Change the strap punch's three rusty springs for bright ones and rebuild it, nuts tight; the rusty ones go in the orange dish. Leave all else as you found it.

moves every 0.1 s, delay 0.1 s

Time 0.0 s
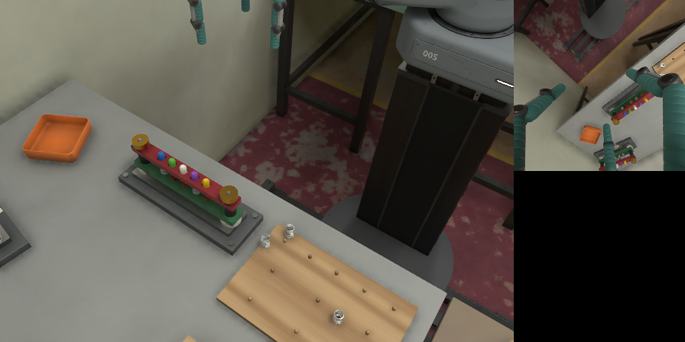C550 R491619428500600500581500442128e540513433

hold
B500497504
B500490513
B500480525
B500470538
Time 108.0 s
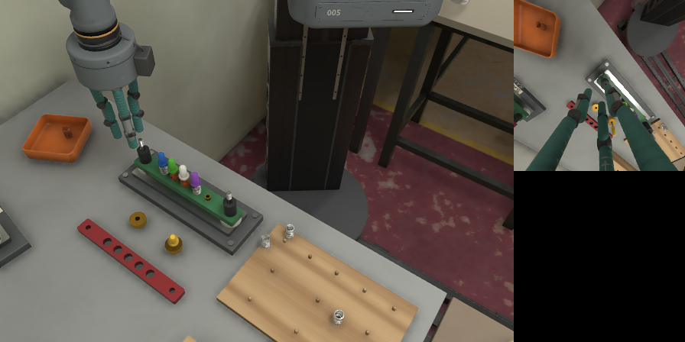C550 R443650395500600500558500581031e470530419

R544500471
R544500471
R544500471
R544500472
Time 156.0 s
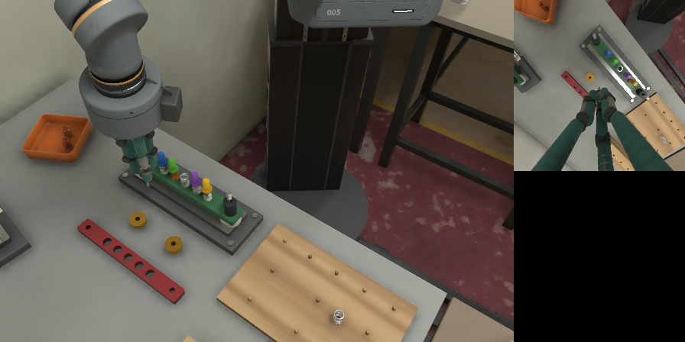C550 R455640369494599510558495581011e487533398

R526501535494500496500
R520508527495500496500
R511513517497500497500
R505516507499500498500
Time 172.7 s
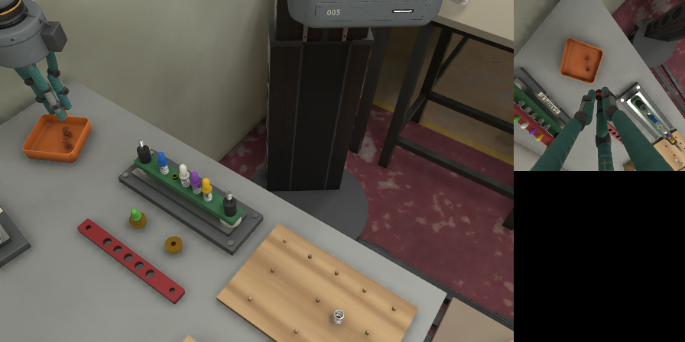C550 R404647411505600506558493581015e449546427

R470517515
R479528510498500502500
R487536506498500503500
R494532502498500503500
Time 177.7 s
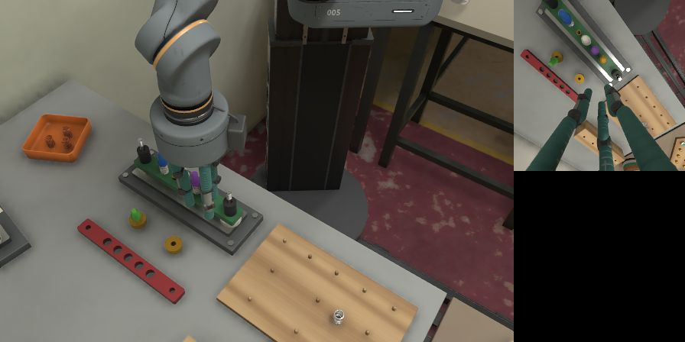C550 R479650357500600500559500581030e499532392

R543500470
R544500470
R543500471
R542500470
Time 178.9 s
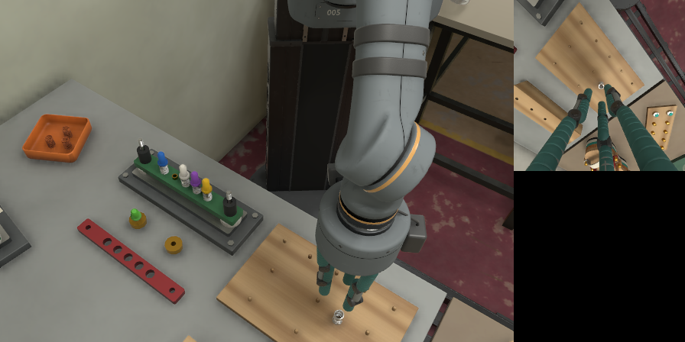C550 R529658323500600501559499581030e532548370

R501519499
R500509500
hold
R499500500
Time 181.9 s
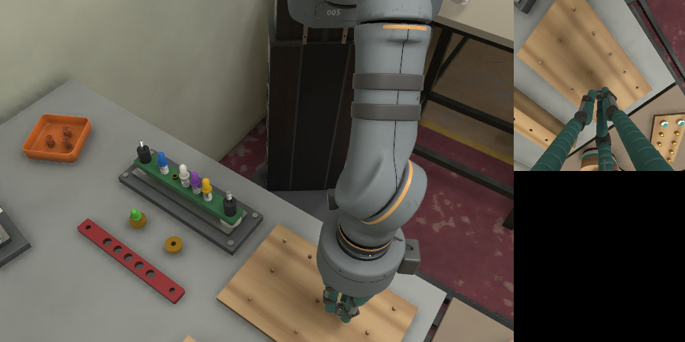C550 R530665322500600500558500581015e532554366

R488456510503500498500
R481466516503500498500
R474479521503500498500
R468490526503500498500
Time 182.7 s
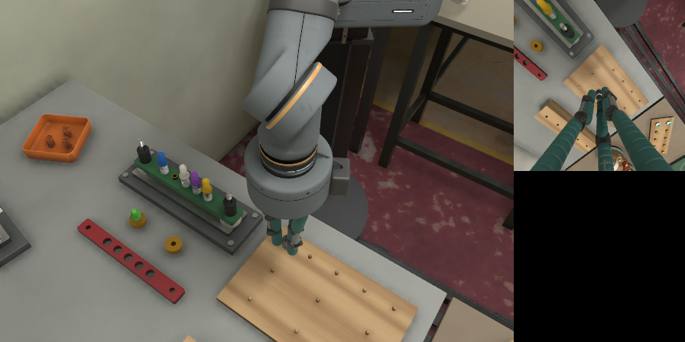C550 R507647341505600506558492581015e517537380

R460501533503500499500
R460501534503500499500
R460500534503500499500
R460499533502500498500
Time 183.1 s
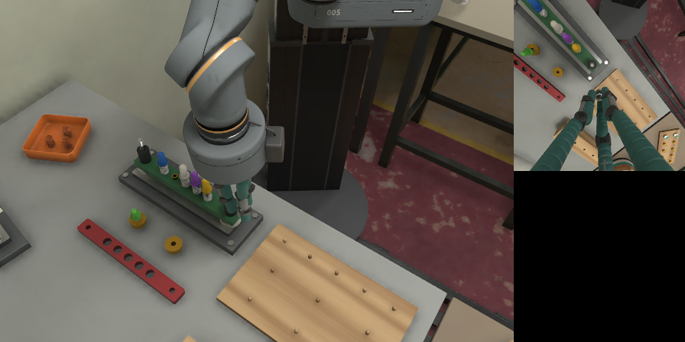C550 R490647356507599510558488580015e504534387

R460500533502500498500
R460501533503500499500
R461500533503500499500
R462500532503500499500
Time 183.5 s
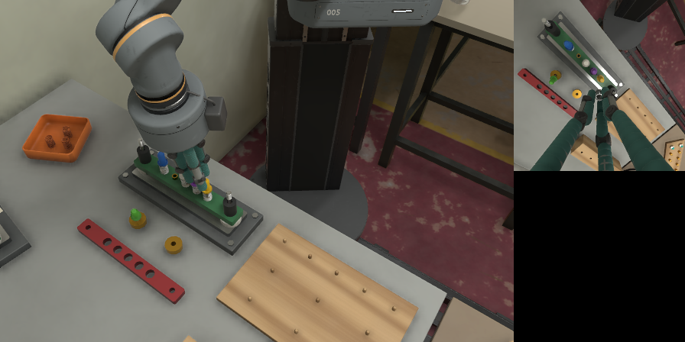C550 R472647371510599513558483580015e491533395

R464502530502500499500
R472506524502500499500
R483511517
R493517510
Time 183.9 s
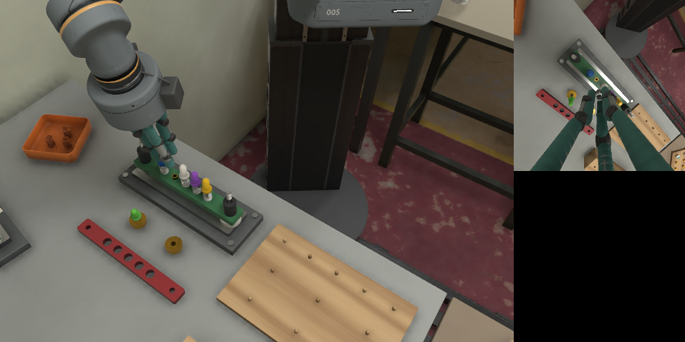C550 R459648382512598516557480579015e480535401

R500520505
R503519503
R502515503500500500500
R501508502
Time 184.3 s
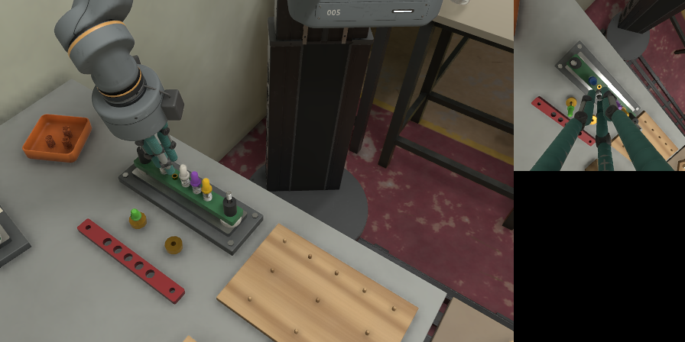C550 R458656385512598517557479579015e476539400

hold
hold
hold
R501505500
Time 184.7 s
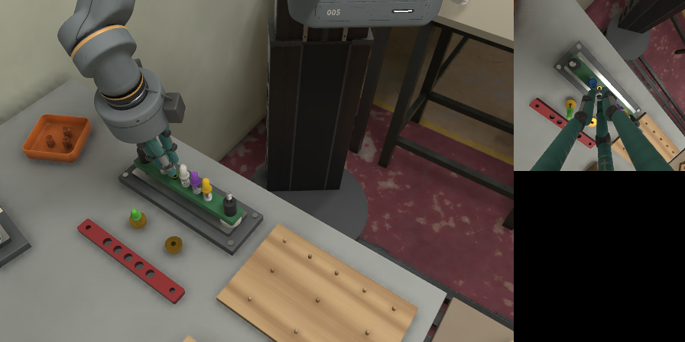C550 R458658385512598517557480579015e475540399

R501509501
R501509502
R501508501
R501507501
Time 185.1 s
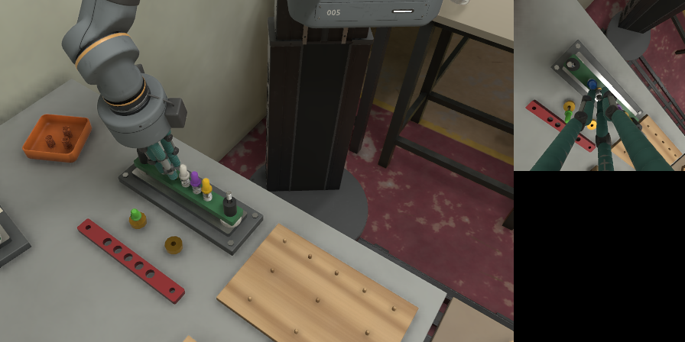C550 R458662386512598517557479579015e474541398

R501506501
R501504501
R501502501
R500502501
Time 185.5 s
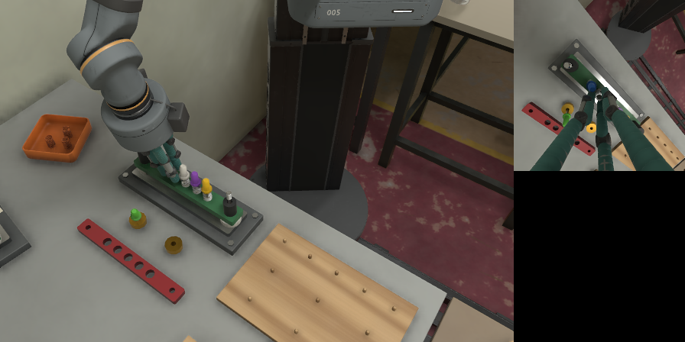C550 R459664386512598517557479579015e474543398

R500503500
hold
hold
R500501500500500500521
hold
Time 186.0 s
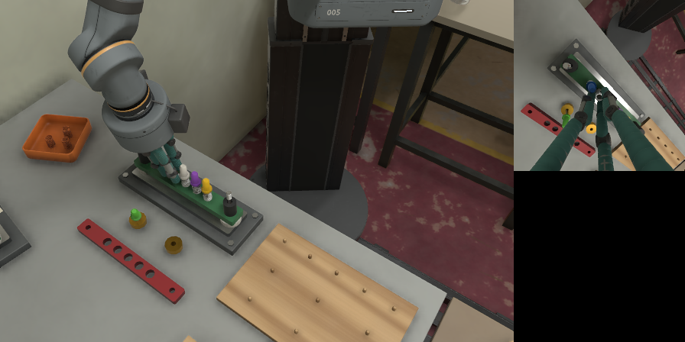C550 R459665386512598517557479579015e474543397

hold
hold
hold
hold
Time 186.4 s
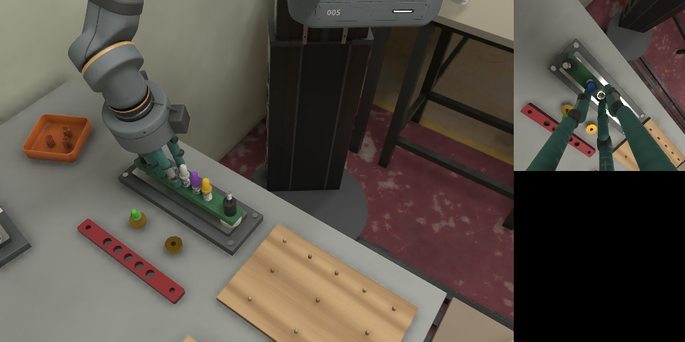C550 R459665386512598517557479579030e473544397

hold
hold
R499494499
R499487498
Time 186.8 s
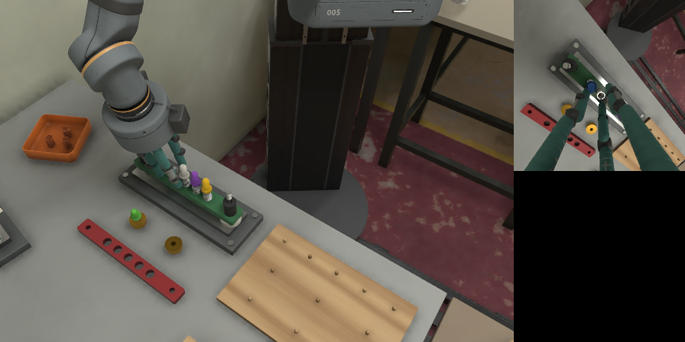C550 R459665386512598517557479579036e473544397

R498480496
R497476495
R495475492501499502500
R492478486502499504492
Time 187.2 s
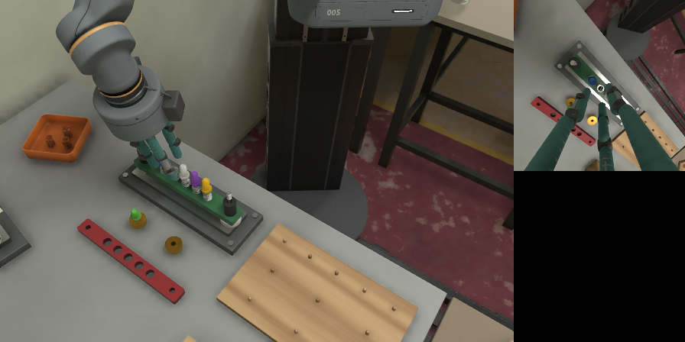C550 R458656385512598517557480579036e476539400

R488486474503499506500
R482494463504499507500
R481501461504499508500
R482506466504500508500
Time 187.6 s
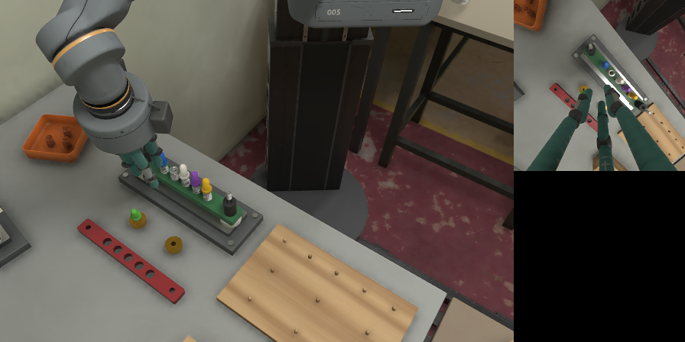C550 R451650372502598521558481579028e480541394

R485515477503499507500
R489523488502499507500
R493524497501499506500
R496519501501499504500
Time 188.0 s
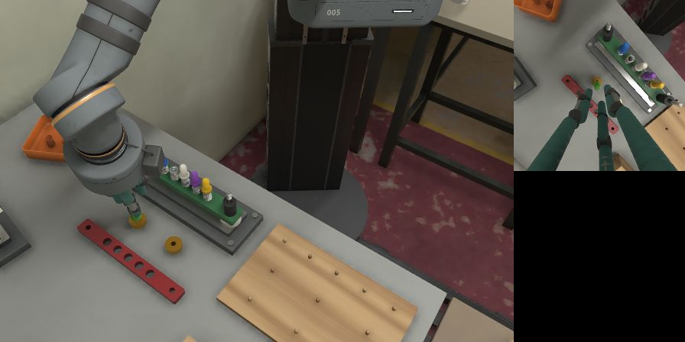C550 R446657364492596526559483579028e480553385

R498509502
hold
R500500501
hold
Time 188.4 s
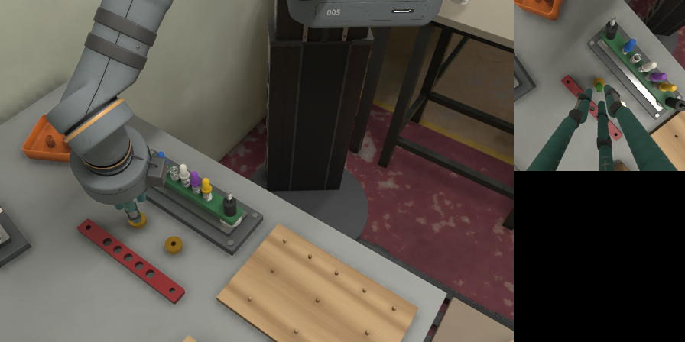C550 R445661364490596527559484579028e480556383

R500501500
R499506501500500501500
R499512503
R498515504
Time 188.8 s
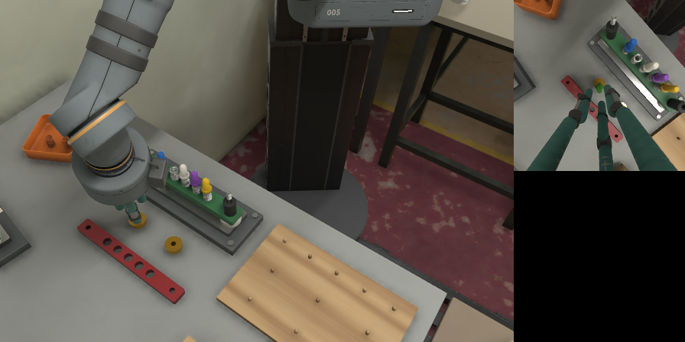C550 R445663365489596527559485579028e480556383

R498515505
R498514505
R498511503
R499507502
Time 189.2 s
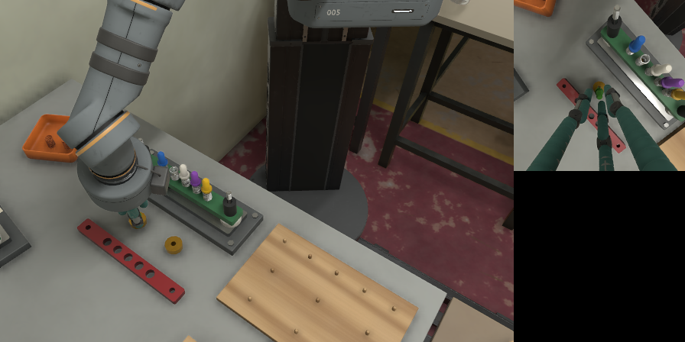C550 R444669366489596527559485579028e479559383

R500504501
hold
R500500500
R500500500501500500479
hold
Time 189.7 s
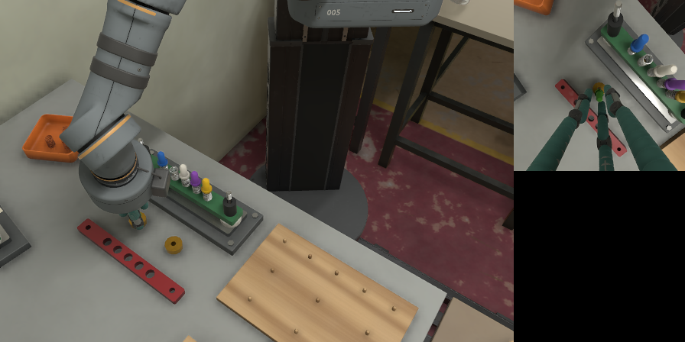C550 R444671367489596527559485579028e478560383

R500500500500500500500
hold
hold
hold
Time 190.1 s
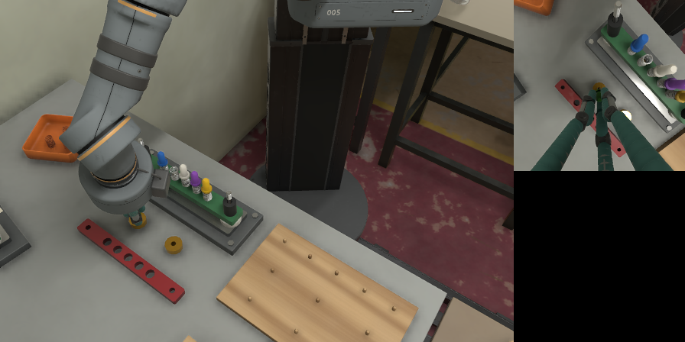C550 R444671367489596527559484579012e478561383

hold
hold
hold
R500500500500500500492
hold
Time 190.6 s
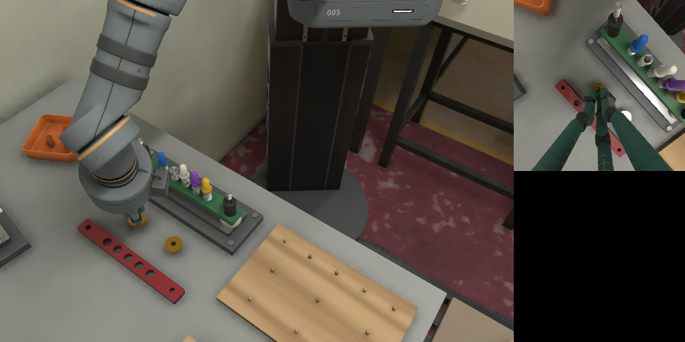C550 R444671367489596527559484579011e478561383

hold
hold
hold
R501496498
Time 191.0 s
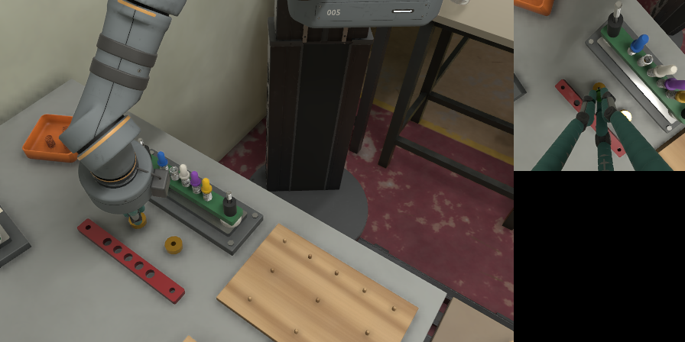C550 R444671367489596527559484579011e478561383

R501492497
R501488496
R502486497
R502487497
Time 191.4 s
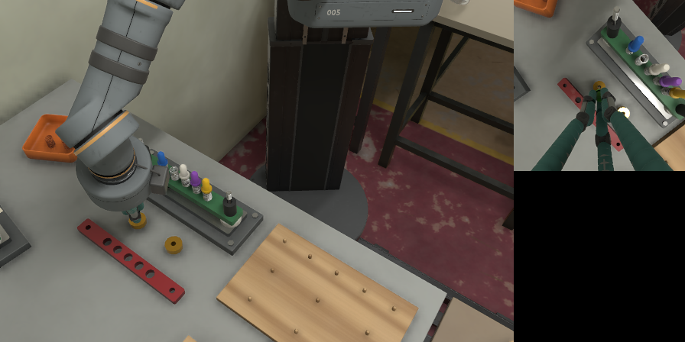C550 R444667366489596527559484579011e479559383

R502490497
R500495498
R500498499
hold
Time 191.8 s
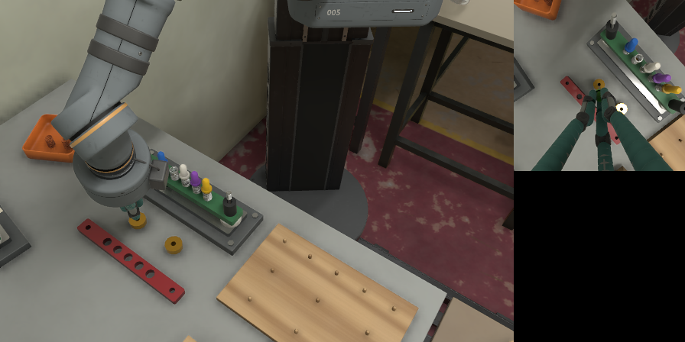C550 R445663365489596527559484579011e480557383

hold
R500492499499500499500
R501483497497500499500
R504470497495500498500
R507461499493500497500
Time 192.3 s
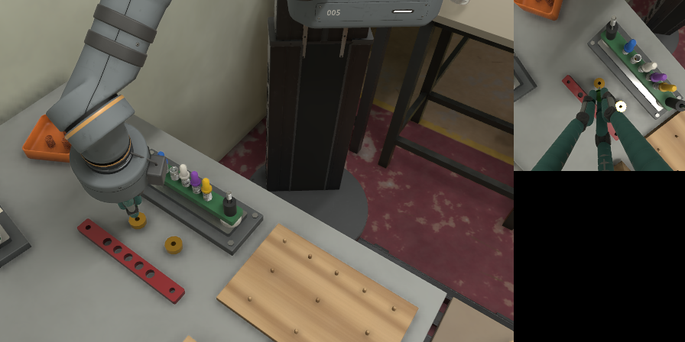C550 R445659364490596525559486579011e481553384

R510459505493501496500
R513463513494501496500
R515476524494500497500
R518489533494500497500
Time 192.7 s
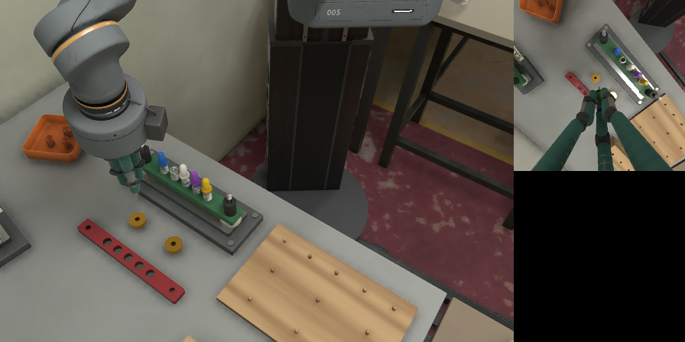C550 R449643366494599515559492581011e484537395

R520497540493500496500
R519501541493500496500
R514508533495500497500
R509513521497500498500
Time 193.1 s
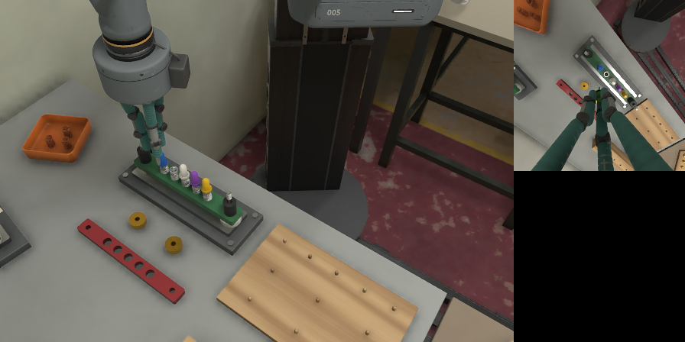C550 R457640382498600503558499581011e488524410

R504516509499500498500
R501515502
R500509500
hold
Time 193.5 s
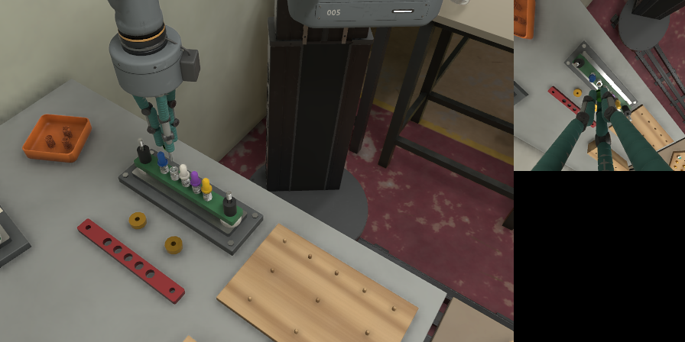C550 R460646387500600500558500581011e485525412

hold
hold
R500507499
R500514499
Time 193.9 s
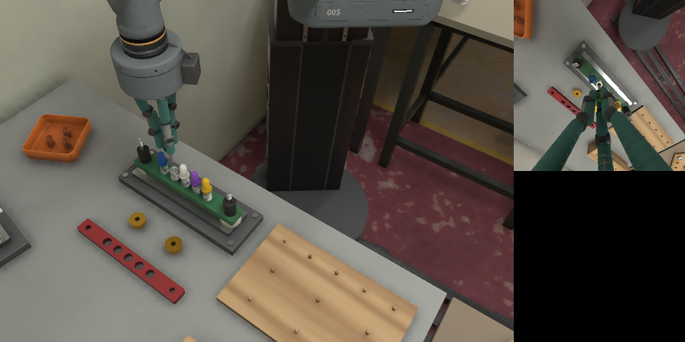C550 R460647388500600500558500581011e485525411

R500519500
R500520500
R500516500
R500510500
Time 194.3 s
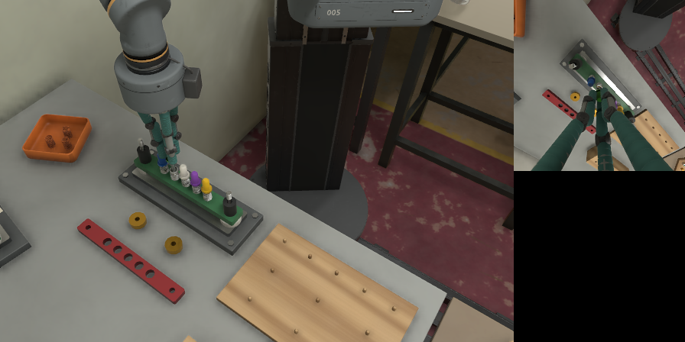C550 R460654387500600500558499581011e481529408

R500504501
R500501500
R500500500
hold
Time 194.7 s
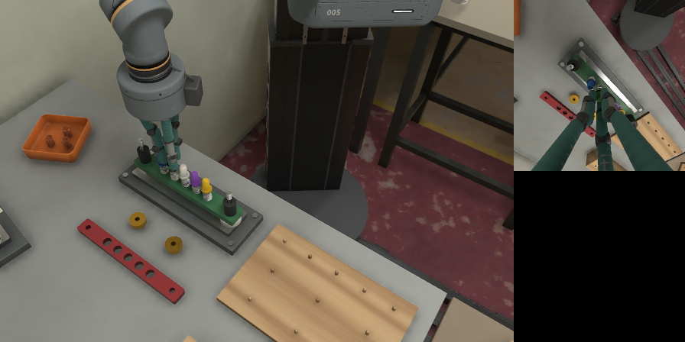C550 R460657387500600500558500581011e480531406

R500501500
R500504500
R500508500
R500508500
R500505500500500501510
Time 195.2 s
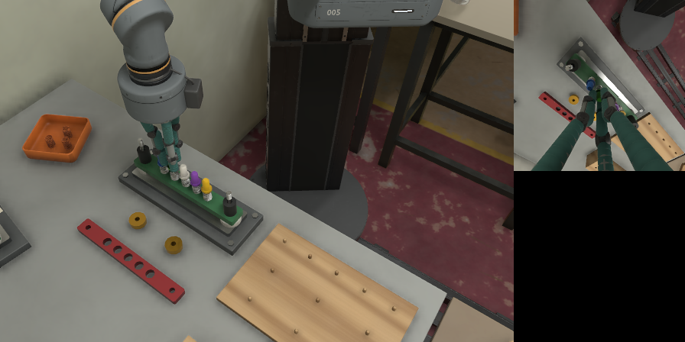C550 R460659387500600500558500581011e479532405

R500502500500500501506
hold
hold
hold
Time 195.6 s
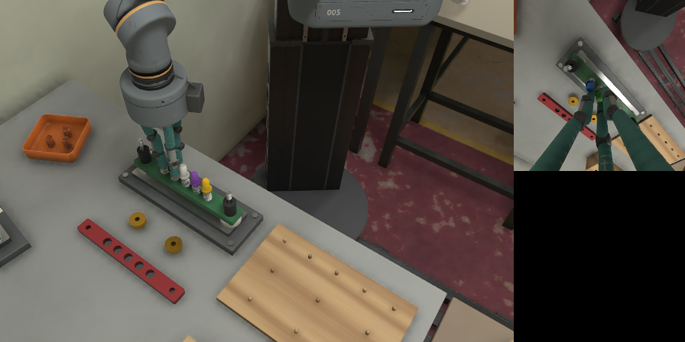C550 R460660387499600500558500581017e479533405

hold
R500492500
R500483500
R499479498
R497479493500500499538
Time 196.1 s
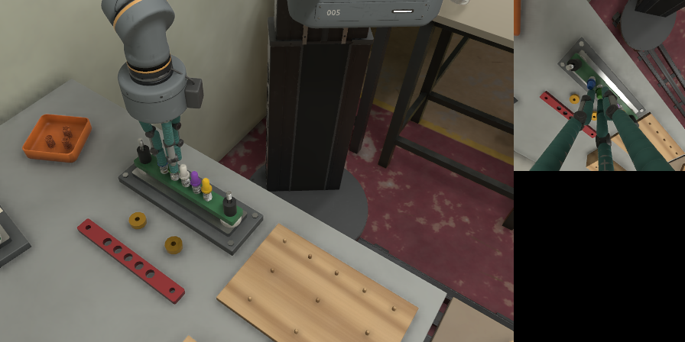C550 R460657387499600500558500581017e480531406

R490485480
R483493467
R479498458500500500500
R477500453
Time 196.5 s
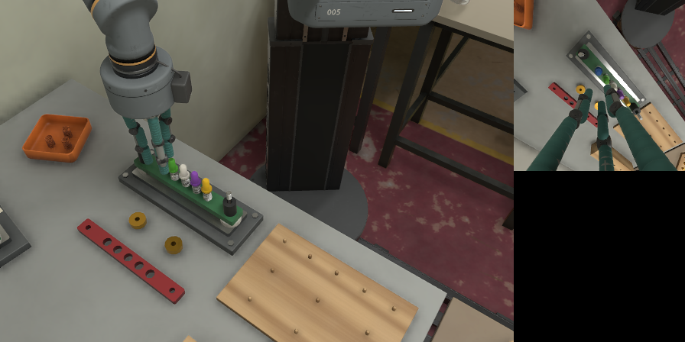C550 R457650381500600500558500581028e481530406

R477501452
R477503454
R481513462
R484525470
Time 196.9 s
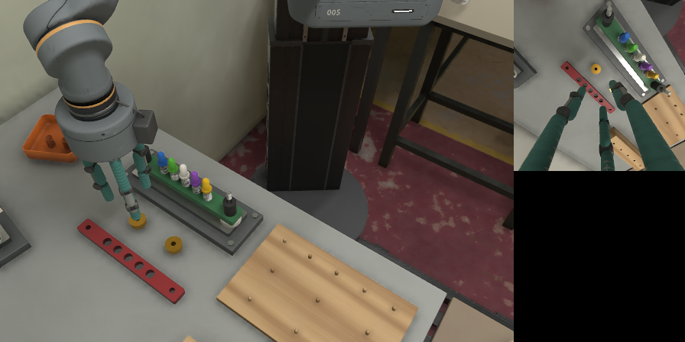C550 R446651359501600501558499581055e477543395

R489535479
R493540487
R497533494
R499521498
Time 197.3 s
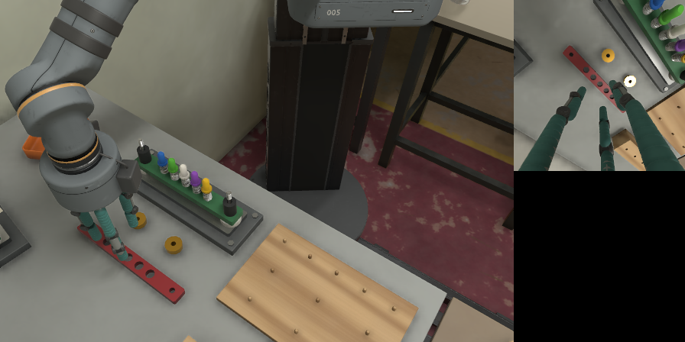C550 R441665350501600501559498581055e472559387

R499510499
hold
hold
R500500500
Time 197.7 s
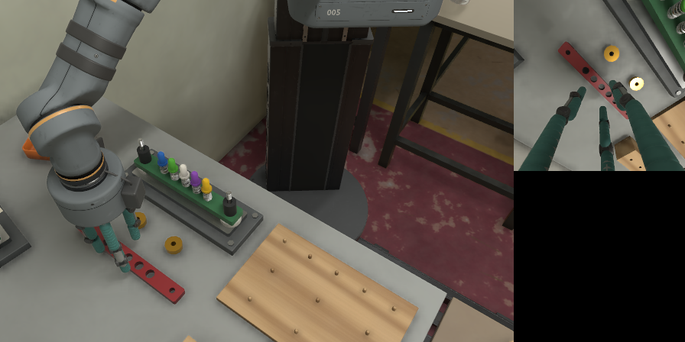C550 R441670349500600500558500581055e472563386

R500501500
R500506500
R500512500
R500516500
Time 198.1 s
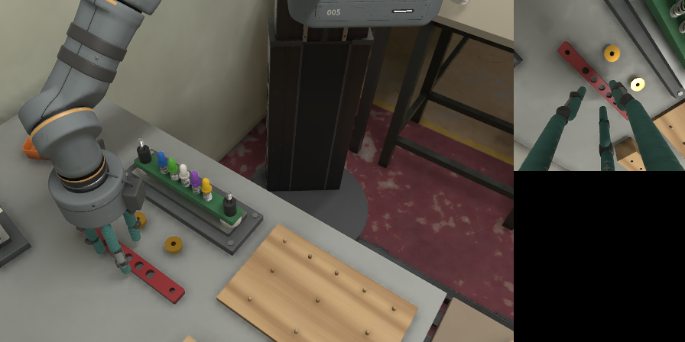C550 R441672349500600500558500581055e472564386

R500516500
R500513500
R500510500
R500506500
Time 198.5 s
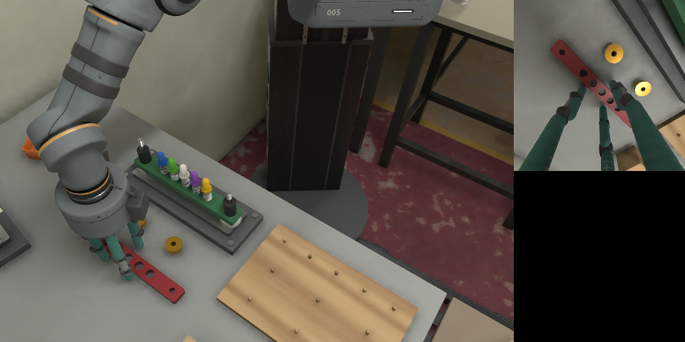C550 R441678349500600500558500581055e471568385

R500503500
R500501500
hold
R500500500500501500477
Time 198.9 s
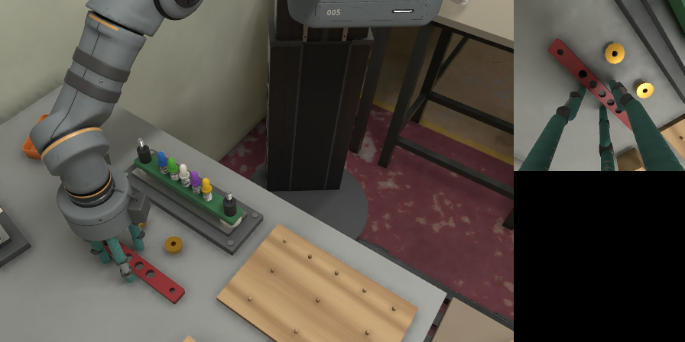C550 R441680349500600500558500581055e471570385

hold
R500500500500500500500
hold
hold
